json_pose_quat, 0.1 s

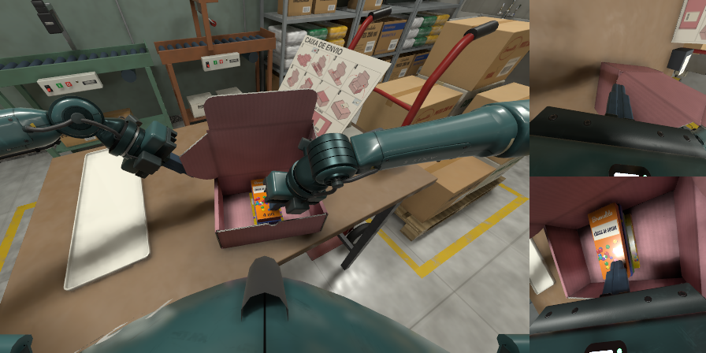R 387 -23 72, 27 35 -90, 18 -93 -31, 0. L 441 168 130, 20 -61 -77, 14 -76 64, 0. Base. Head 0 46. Camera 109 0 452, 70 0 -72, 0 -100 0
{"right": {"position": [0.387, -0.023, 0.072], "rotation": [0.171, -0.972, -0.067, -0.148], "gripper": 0.000}, "left": {"position": [0.441, 0.168, 0.130], "rotation": [0.334, 0.935, 0.099, 0.072], "gripper": 0.000}, "base": [0.000, 0.000, 0.000], "head": [0.000, 0.799]}

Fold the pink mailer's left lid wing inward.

{"right": {"position": [0.387, -0.024, 0.062], "rotation": [0.168, -0.973, -0.066, -0.142]}, "left": {"position": [0.424, 0.143, 0.136], "rotation": [0.327, 0.931, 0.112, 0.116]}}
